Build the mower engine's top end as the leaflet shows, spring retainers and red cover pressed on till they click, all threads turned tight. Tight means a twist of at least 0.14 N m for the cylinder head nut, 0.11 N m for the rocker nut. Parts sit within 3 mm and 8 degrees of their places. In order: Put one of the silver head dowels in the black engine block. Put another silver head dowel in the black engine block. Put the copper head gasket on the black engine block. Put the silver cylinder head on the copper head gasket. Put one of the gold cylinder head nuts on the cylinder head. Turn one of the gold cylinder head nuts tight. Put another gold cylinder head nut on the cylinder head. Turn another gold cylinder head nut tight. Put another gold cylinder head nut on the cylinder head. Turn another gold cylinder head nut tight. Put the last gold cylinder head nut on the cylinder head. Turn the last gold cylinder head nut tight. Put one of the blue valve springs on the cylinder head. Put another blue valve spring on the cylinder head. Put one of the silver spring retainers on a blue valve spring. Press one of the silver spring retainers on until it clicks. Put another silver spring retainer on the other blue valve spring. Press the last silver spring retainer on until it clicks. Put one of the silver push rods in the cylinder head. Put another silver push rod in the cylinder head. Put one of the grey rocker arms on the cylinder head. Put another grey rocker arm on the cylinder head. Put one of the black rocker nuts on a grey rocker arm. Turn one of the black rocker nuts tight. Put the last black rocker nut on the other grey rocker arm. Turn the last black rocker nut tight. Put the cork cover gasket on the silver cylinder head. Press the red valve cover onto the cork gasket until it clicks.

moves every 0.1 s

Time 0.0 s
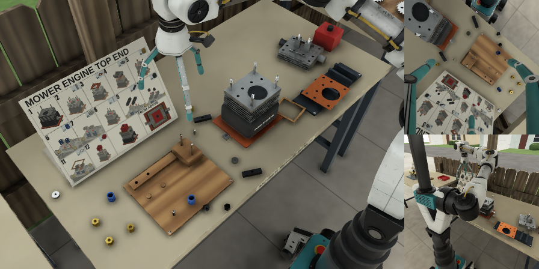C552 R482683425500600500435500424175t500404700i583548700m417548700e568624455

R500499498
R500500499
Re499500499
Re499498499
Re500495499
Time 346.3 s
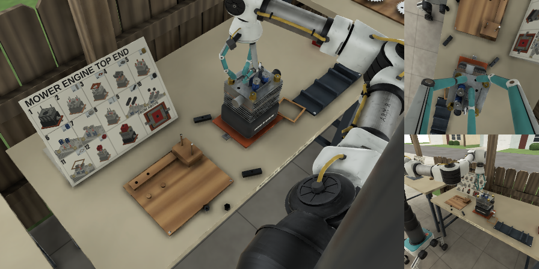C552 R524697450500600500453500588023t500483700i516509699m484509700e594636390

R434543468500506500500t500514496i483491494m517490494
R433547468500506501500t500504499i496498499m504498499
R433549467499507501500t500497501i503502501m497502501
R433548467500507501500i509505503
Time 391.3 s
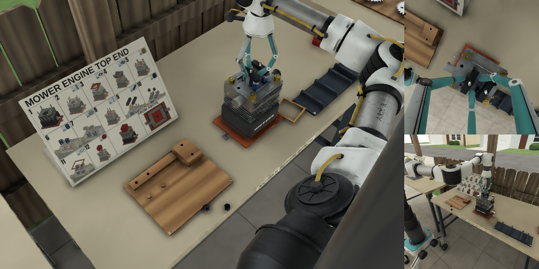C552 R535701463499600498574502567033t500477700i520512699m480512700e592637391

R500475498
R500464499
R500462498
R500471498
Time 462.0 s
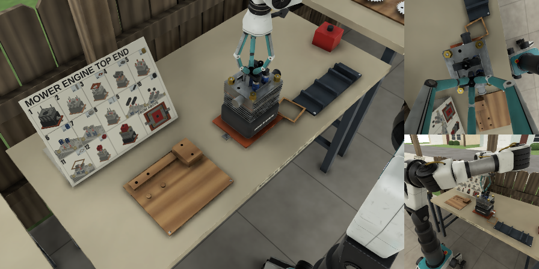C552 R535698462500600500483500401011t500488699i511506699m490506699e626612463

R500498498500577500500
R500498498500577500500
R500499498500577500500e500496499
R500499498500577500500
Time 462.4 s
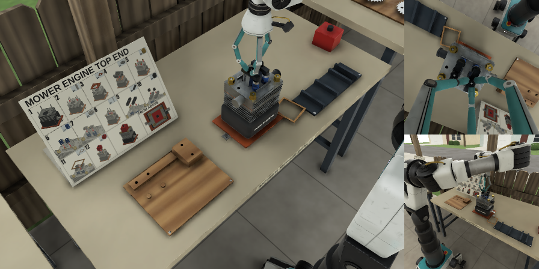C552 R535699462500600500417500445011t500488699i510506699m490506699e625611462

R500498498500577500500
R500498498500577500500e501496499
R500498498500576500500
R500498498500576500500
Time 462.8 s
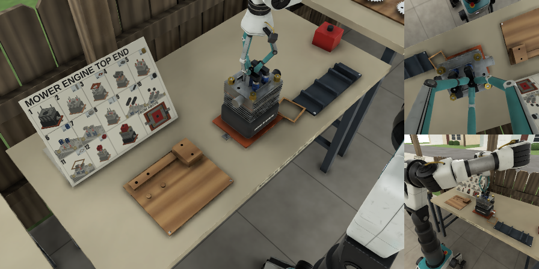C552 R535699462500600500403500523011t500488699i510506699m490506699e625610462

R500499498500577500500t500510497i487492495m512492495e501496499
R500499498500577501500
R500498498500577501500e502496499
R500499498500577500500
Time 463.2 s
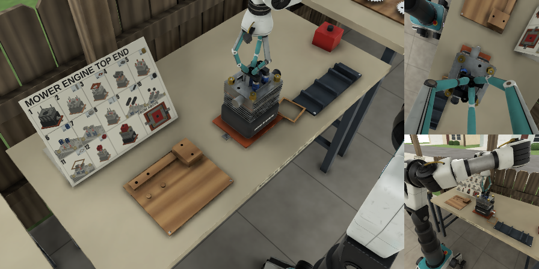C552 R535699462500600500451500587011t500488699i510506699m490506699e625608462

R500499498500577500500e501496499
R500499498500577500500
R500498498500577500500e501494498
R500499498500577500500
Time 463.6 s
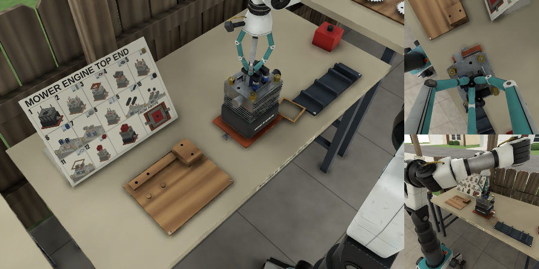C552 R535699462500600500530500595011t500488699i510506699m490506699e624607461

R500499498500577500500e500493498
R500499498500573500500t500507498i490494496m509494496
R500498498500554500500t500502499i496498499m503498499
Rt500499500i500501500m499500500
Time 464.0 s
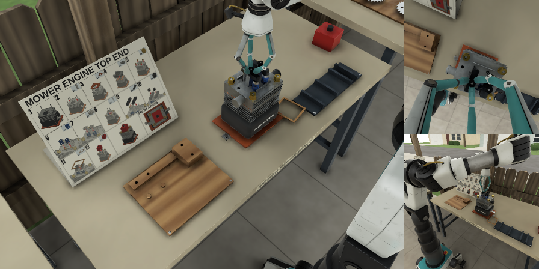C552 R535699462500600500585500552013t500488699i511507699m490507699e624605461

Rt500499500i501501500m499500500
R500499498t500498500i501501500m498501500
Rt500498500i501501500m498501500
Rt500494500i505503500m495503500
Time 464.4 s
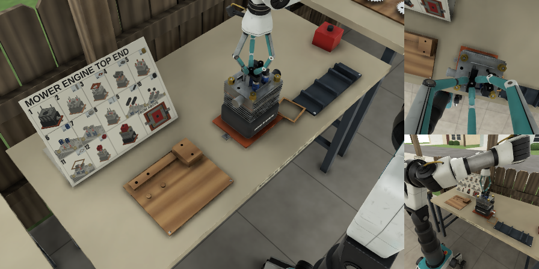C552 R535699461500600500589500546018t500485699i513508700m487508699e624604461

Rt500494500m494503500
Ri504502500
Rt500498501i502501500
hold
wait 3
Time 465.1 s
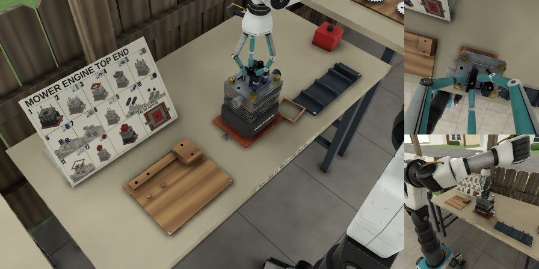C552 R535699461500600500589500547029t500479700i518511700m482511699e624604461

R500499499501477500500
R500499499501453500500e503505501
R500499498500432500500
R500498498500424500500e503505501
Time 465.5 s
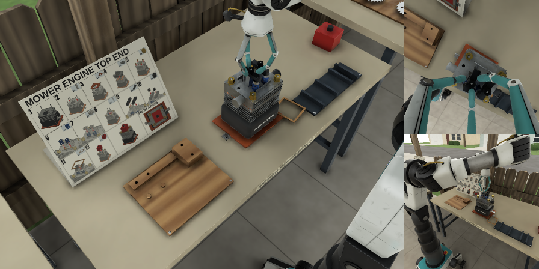C552 R535699462500600500566500575030t500479700i518512700m482511699e624605461

R500498498500421500500
R499498498500420500500
R498498497500419500500e503507502
R498498496500419500500i507490501
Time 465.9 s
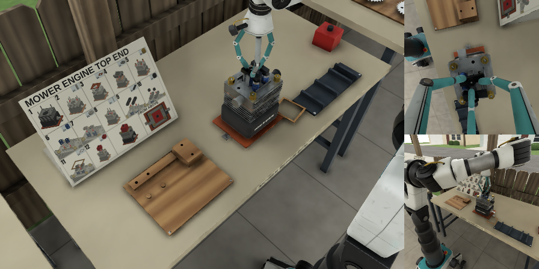C552 R535699462500600500488500599029t500479700i517512699m482510699e625607462

R499499497500419500500i503497500m499501501e503505501
R500499498500419500500i501500500
R501499499500419500500i499501500
R500499499500419500500e503506501
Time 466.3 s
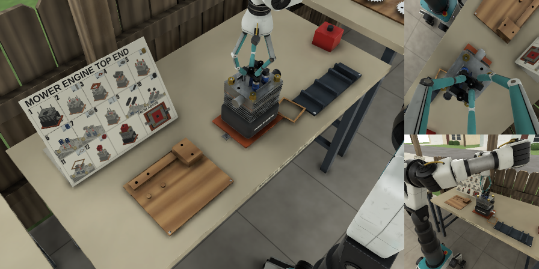C552 R534699461500600500416500555030t500479700i519510700m481511700e625609462

R501499499500420500500
R500499499500420500500
R500499499500420500500e502505501
R500499499501419500500
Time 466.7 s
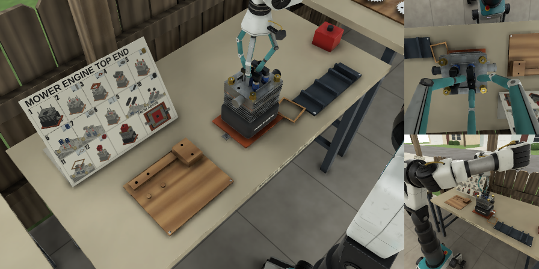C552 R535699462500600500404500473030t500479700i518510700m481511700e625611462

R500498498501419500500
R500498498501419500500e501505501
R500499498500419499500
R500499499500423500500t500504500i497499500m503498500
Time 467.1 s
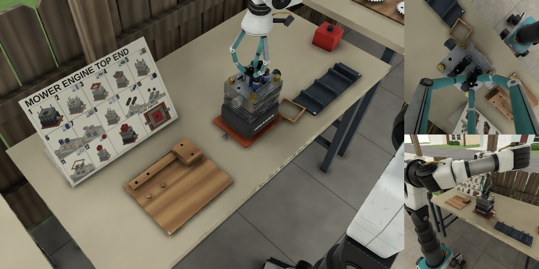C552 R535699462500600500458500409030t500479700i518510700m481511700e626612463

R500499498500443500500t500506500i495497500m508495500
Rt500506500m505497500e502502500
Rt500506500i495497500m505497500
Ri495497500m504498500
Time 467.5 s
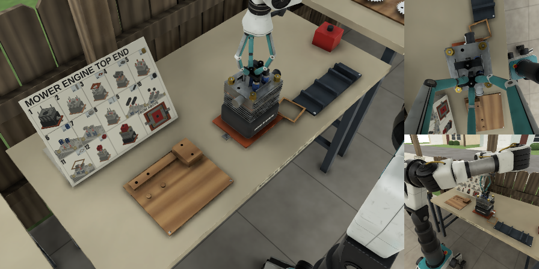C552 R535699462500600500506500400017t500486700i513507700m487507700e626613463

Rt500505498i495497498m506496498
Rt500508497i491495496m510494496
Rt500511495i487493494m514492494
Ri488493495
hold
Rm512493495
Rt500510497
hold
R500498498501503500500
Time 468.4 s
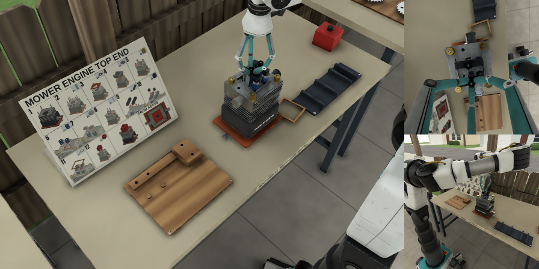C552 R535699462500600500507500400011t500488699i510506699m490506699e625612463

R500498498500523500500
R500498498500546500500e501497499
R500498498500566500500
R500498498500575500500
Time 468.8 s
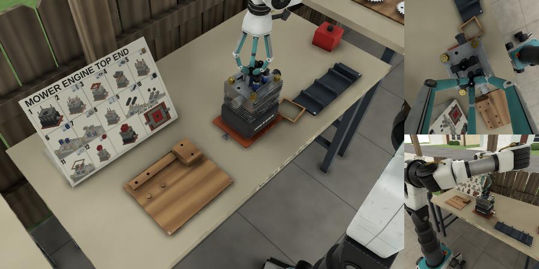C552 R535699462500600500471500404011t500488699i511505699m490506699e625612463

R500498498500578500500e501496499
R500498498500579500500
R500498498500580500500
R500498498500580500500m512491495e501496499
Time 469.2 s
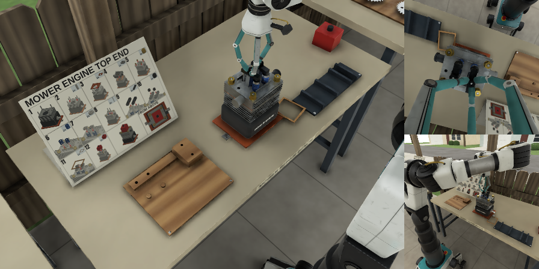C552 R535699462500600500409500458011t500488699i511505699m490506699e625611462

R500498498500580500500
R500498498500580500500
R500498498500580500500e501496499
R500498498500580500500
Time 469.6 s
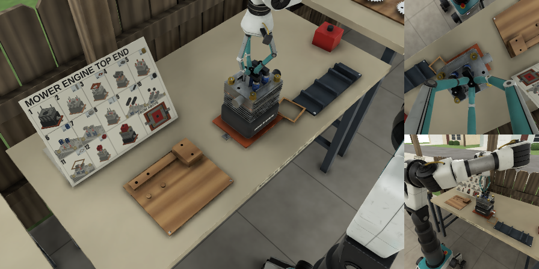C552 R535699462500600500409500541011t500488699i511505699m490506699e625609462

R500498498500580500500
R500499498500576500500e501496499
R500499498500556500500
R500498498500533500500
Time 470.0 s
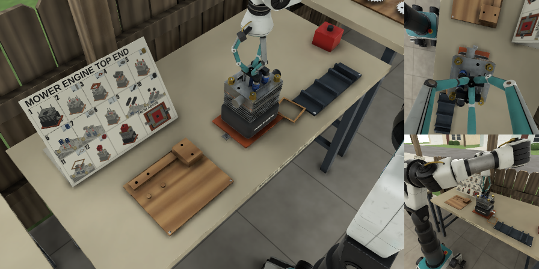C552 R535699462500600500465500594011t500488699i511505699m490506699e624608462

hold
Rt500509497i488494495m511490494
hold
hold
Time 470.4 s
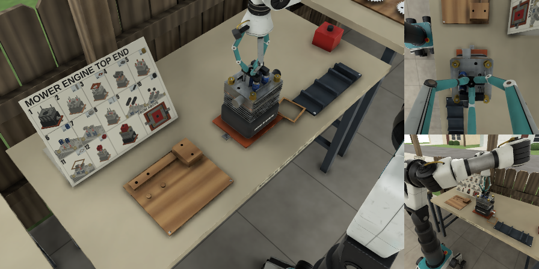C552 R535699462500600500477500597011t500488699i511505699m490506699e624607462

R500498497500509500500t500512496i485493494m514488493
R500498497500518500500t500519493i476488489m523483488
R500498498500525500500
R500498498500528500500m523482488
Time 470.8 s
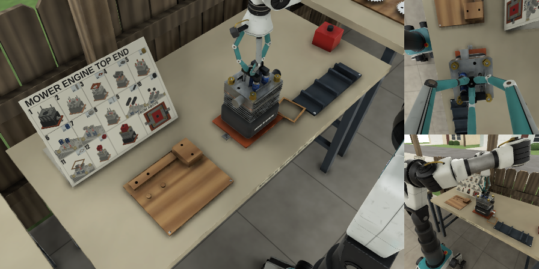C552 R535699462500600500491500600010t500489699i511505699m490506699e624607462

R500498498500529500500
R500498498501529500500e502497499
R500498498501530500500
R499498498501529500500i475490489m521481488
